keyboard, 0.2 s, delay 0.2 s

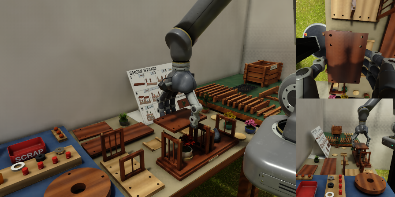R 109 343 721, 1 100 -1, -63 1 78, 104, tips 0 -66 176, 30 61 178, 0 61 178, -30 61 178. Base. Camera 524, -1 35 94, 100 3 0

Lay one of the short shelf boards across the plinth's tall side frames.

> d6 f6 s7 x15
